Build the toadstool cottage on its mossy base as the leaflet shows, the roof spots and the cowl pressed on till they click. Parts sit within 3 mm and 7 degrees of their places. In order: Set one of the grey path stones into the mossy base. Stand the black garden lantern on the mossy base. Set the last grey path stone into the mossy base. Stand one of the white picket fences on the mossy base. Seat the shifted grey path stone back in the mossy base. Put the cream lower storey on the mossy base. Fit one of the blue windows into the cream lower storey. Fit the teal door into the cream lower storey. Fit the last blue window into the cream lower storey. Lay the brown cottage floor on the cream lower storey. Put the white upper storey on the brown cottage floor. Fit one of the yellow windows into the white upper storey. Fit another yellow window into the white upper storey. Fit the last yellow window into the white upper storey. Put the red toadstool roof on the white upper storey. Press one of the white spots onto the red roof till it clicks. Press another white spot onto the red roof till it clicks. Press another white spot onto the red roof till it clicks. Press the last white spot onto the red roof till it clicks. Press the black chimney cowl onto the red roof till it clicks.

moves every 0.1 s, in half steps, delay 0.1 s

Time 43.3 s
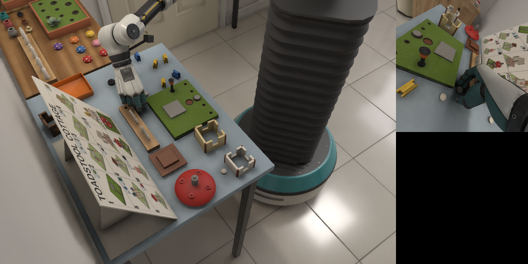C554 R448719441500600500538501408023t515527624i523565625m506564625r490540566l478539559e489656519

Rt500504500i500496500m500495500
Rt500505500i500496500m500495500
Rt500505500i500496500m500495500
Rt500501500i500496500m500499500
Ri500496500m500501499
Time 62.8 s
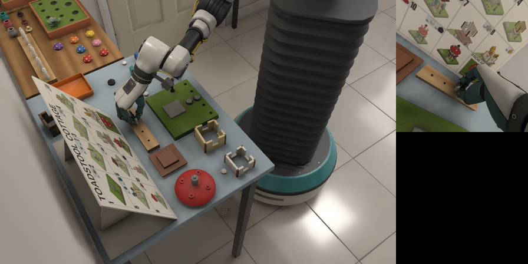C554 R447713420500600500416500445001t515538624i524554625m506554625r490540562l479540556e511674501

Rr500500497l500500498
R503488500
R503478500502500499500r500501497l500501498
R504456502
R508434506
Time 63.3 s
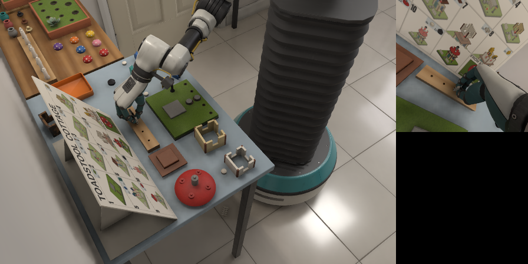C554 R447711420500600500416500445001t515538624i524554625m506554625r490541558l479541552e511674501

R524422519r499501499l500501499
R549430537
R573446556
R585460565r500501499
R590468568
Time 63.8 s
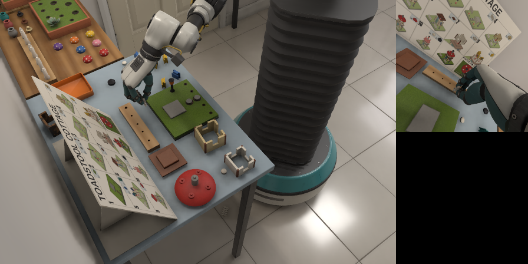C554 R457696427500600500416500445001t515538624i524554625m506554625r490542556l478542551e508673510

R590472568502502499500
R590472568
R589474566
R588486565
R587504563
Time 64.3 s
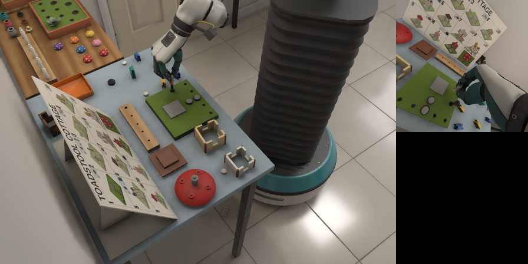C554 R478690444500600500416500446001t515538624i524554625m506554625r490543556l478542551e511674528

R572532552
R548560533500502500500
R523574515
R508568504
R502552499
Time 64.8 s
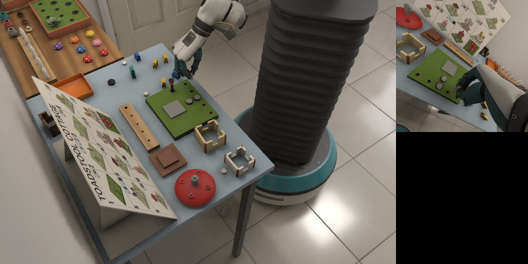C554 R490701453500600500416500446001t515538624i524554625m506554625r490543556l478542551e528680539

R500536497
R502522499
hold
R503502497
hold
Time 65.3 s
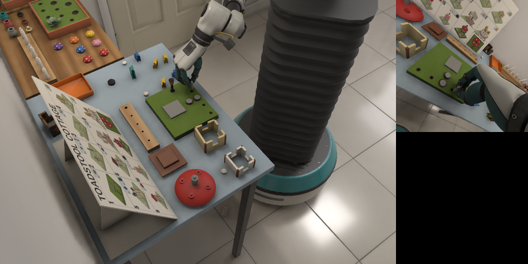C554 R490709453500600500416500446001t515538624i524554625m506554625r490543556l478542551e533681541

hold
R502496499
hold
R500498497
R499500493
R499502493
R501506494
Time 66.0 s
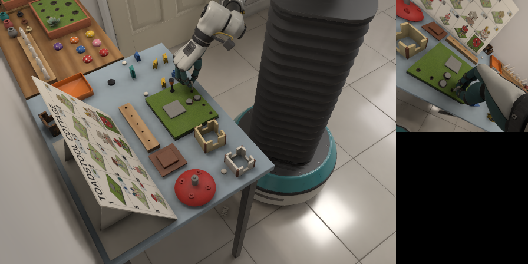C554 R490709453500600500416500446001t515538624i524554625m506554625r490543556l478542551e533681540

R500508497
R502510499
R502510499
R502510499
R502510499
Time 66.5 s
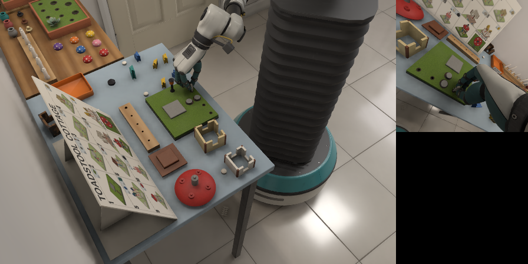C554 R489711452500600500416500446001t515538624i524553625m506554625r490543556l478542551e534682540

R502510499
hold
R503502497
hold
hold
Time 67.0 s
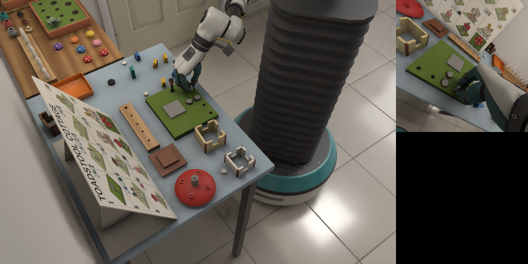C554 R489713452500600500416500446001t515538624i524553625m506554625r490543556l478542551e535682540

R502498499
hold
hold
hold
hold
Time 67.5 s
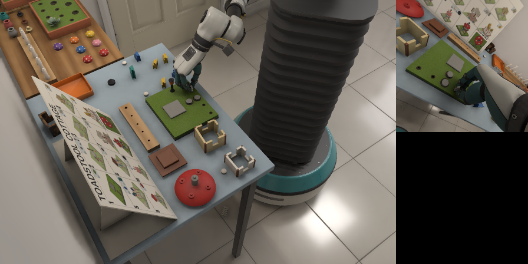C554 R489713452500600500416500446001t515538624i524553625m506554625r490543556l478542551e535682540

Rt501516494
Rt501511497i499494498m500494498
Rt500503499i500498499m500498499
Rt500499500i500501500m500501500
Rt500497500i500504500m500504500
Rt500497500i500505500m500505500
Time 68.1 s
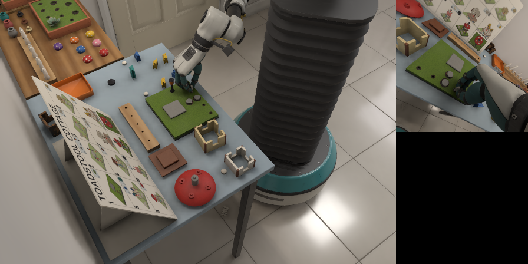C554 R489713452500600500416500446003t515536624i524554625m506554625r490543556l478542551e535682540

hold
Rt500499500i500504500m500503500r500500503l501498502
Rr500499504l500499503
R503494497r500498507l500498505
R503486497m500501500l500499504
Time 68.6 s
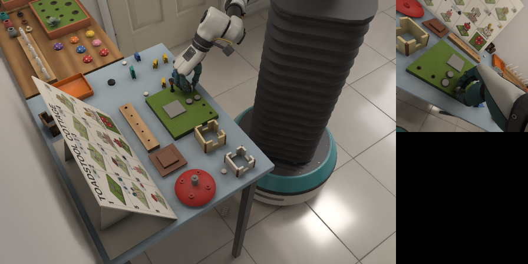C554 R489713452500600500416500446012t515533624i524560625m506560625r490542558l478541553e535682540

R502476499r500500503l500500503
R500466497r500500502l501500502
R503466503502498499500r500500502
R517480520503494500500l501500501
R531504544508488501500r500500502l500500501
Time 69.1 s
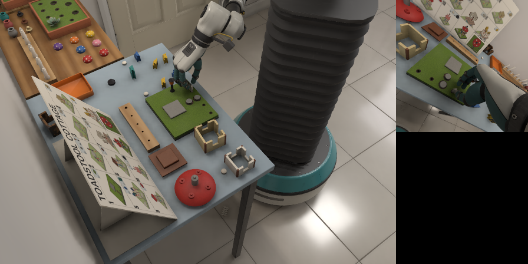C554 R489708452500600500416500446013t515533624i524561625m506561625r490541564l479540558e533681540

R546518568514480504500
R552524581518472506500l500499501
R558538598524468504500m500492497
R556550602527468501500i497487498m500486496
R553562601531468497500i496479496m499479494
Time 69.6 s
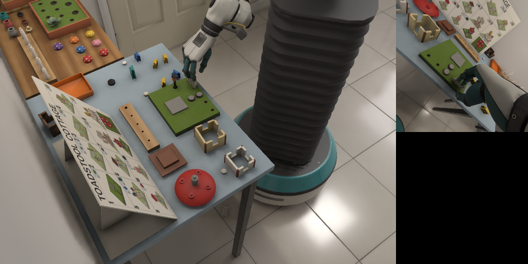C554 R498708465493600506427499432029t515533624i527577628m507576629r490541566l478539559e538676555

R549576600536468493500i495469495m498471493
R497498497499504498500t500487500i495474495m498479493
Ri496469494m498475491
R481498477i496472492m498480491
Ri500500499m500504501
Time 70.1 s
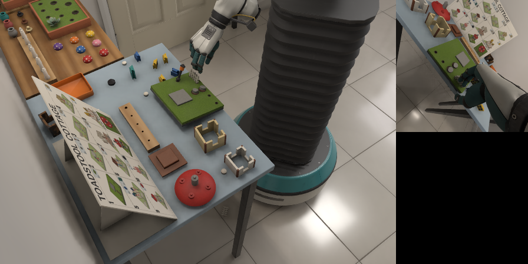C554 R501707470485599505435494424026t515524624i522566624m506564623r490541566l478539560e542672564

Ri502512503m501511504
Ri502513504m501511504
Rm500506502
Ri500503501
hold
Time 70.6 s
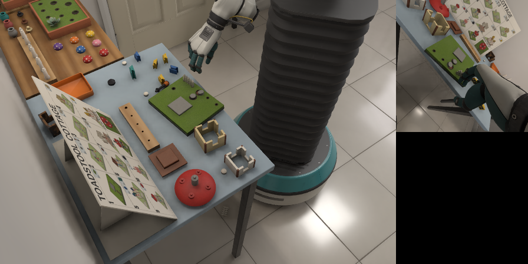C554 R501708471488599508434498425037t515520624i524572625m506572625r490541566l478539560e542673562

hold
hold
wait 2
R501494492499496498500t500501500m500499500
R498492486497494497500t501506499i500498499m500497499r500500499
R496488477498490494500t500505500i500496500m500496500
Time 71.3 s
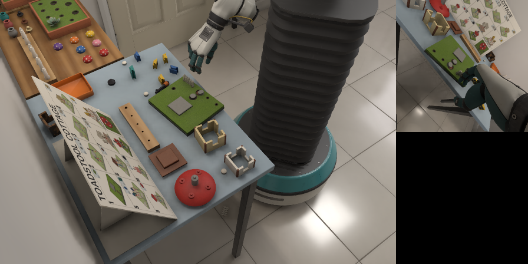C554 R501708470488599508435498424038t515520624i523573625m506573625r490541566l478539560e541673562

R495488473498488494500t500504500i500498500m500498500
R494484468496486493500t501509499i500496500m500496499r500500497l501501498
R494484468496486493500t500501500i501500500m500499500r500500501l501500500
R493482467495486491500t500506499i500497500m500496499r500500499l500500499
R493482464495484491500t499496501i500500501m500501501r500500502l500500501
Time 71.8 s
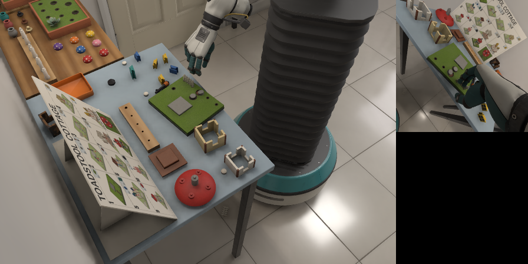C554 R499705464493600504442500418024t516529623i524569625m506568625r490540565l479539558e526668561

R493480464495484491500r500500501
R494482461495482491500t500495501
R494484458498474494500
R495490457499466498500
R499496462499462498500
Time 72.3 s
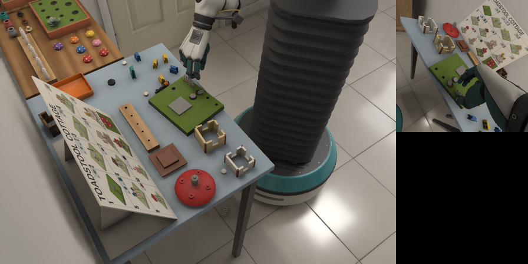C554 R497701456500600500456500410029t515525624i524569626m506569625r490540566l479539559e503654558

R504504471499460498500
R506510479500460500500
R507514484500460500500
R507514486498460501500
R508514488498460501500
